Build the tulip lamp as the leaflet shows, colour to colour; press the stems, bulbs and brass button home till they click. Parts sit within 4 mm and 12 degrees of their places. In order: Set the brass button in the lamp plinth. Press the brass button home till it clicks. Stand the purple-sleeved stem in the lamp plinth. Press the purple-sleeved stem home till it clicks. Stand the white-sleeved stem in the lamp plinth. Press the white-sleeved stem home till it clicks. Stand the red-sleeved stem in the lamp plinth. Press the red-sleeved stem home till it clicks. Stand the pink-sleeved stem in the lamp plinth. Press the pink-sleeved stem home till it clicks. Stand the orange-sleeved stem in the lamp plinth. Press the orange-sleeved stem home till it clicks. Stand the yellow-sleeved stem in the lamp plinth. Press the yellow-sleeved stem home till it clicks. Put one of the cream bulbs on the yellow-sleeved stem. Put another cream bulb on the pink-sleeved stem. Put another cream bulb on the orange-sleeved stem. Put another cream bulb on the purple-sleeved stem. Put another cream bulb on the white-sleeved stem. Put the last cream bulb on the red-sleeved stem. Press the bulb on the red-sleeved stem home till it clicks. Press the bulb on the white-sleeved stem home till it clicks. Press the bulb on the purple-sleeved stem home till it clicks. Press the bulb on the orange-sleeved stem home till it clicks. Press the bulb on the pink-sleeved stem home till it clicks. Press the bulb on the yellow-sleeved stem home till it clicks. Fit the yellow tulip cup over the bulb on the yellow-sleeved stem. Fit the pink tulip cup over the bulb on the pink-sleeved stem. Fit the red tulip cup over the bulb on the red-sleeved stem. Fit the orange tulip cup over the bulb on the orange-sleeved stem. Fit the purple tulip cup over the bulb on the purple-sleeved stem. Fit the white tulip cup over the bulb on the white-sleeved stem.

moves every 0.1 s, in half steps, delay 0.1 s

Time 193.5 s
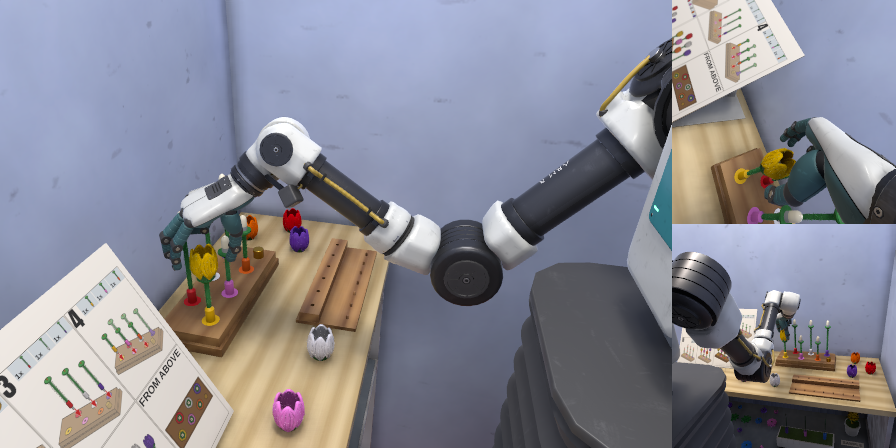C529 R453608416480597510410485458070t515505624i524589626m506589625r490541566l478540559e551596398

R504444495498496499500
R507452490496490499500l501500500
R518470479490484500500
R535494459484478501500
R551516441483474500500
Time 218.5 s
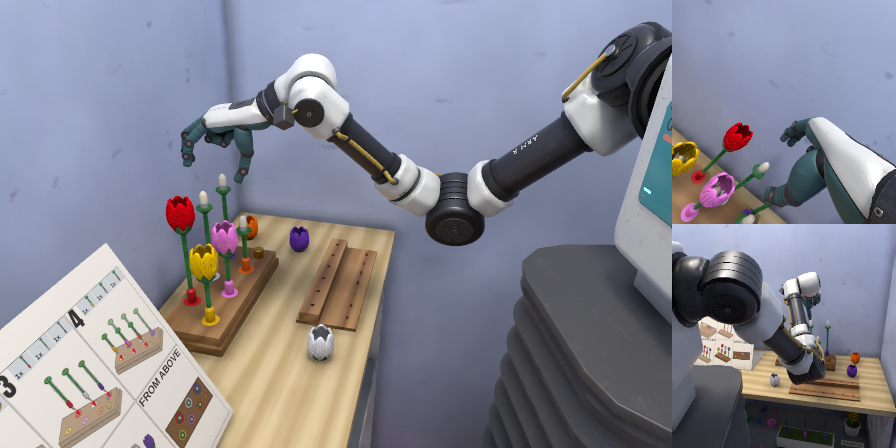C529 R453583447466593511406465504071t515504624i524589625m506589625r490540566l478539559e555595437

hold
hold
hold
hold
R503504510
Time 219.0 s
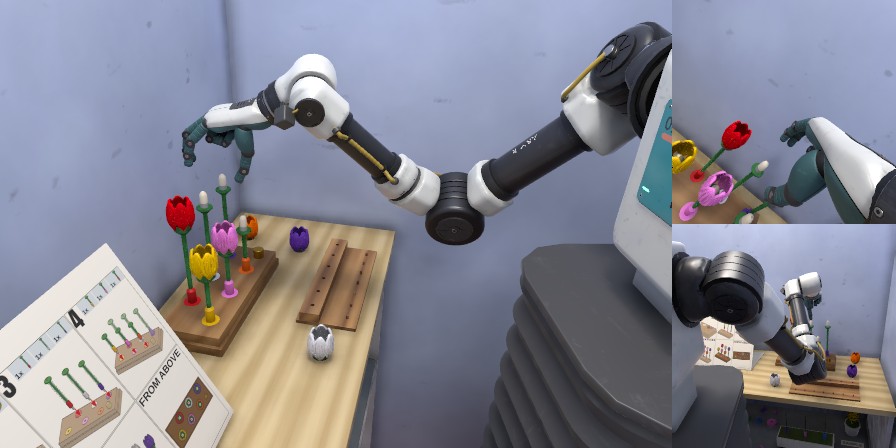C529 R453584447466593511406465504071t515504624i524589625m506589625r490540566l478539559e555595437

R502516524500502500500
R504532545498502499500
R504546565497504498500
R504556580497504498500
R504564585496504499500
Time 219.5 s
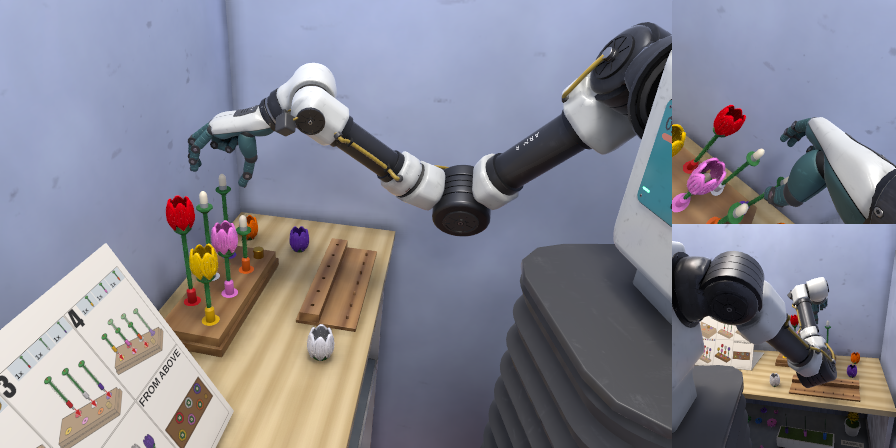C529 R453590456467594510406466506071t515504624i524589625m506589625r490540566l478539559e560594444

R506564586497504500500
R508564588497506500500
R509564586498506499500
R509566586497506498500
R510566584496506499500
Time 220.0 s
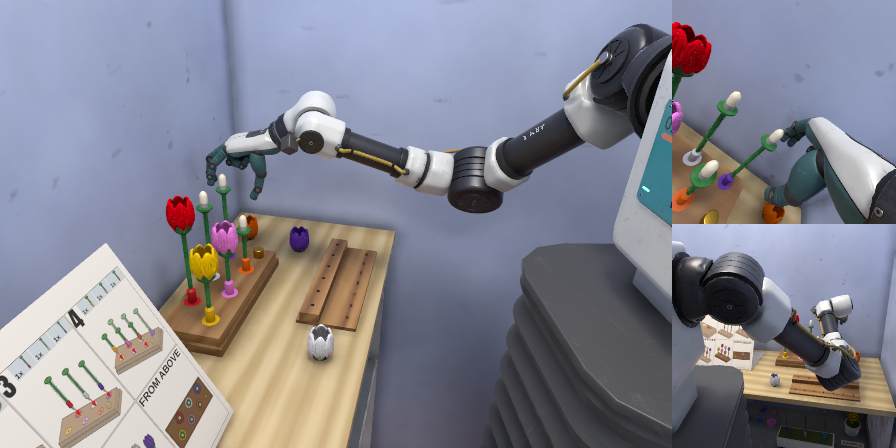C529 R454607479469595509406468511071t515504624i524589625m506589625r490540566l478539559e568590456

R510568582497506500500
R507570575497506498500
R504566562497506498500
R498550536498504496500
R498534513498502496500
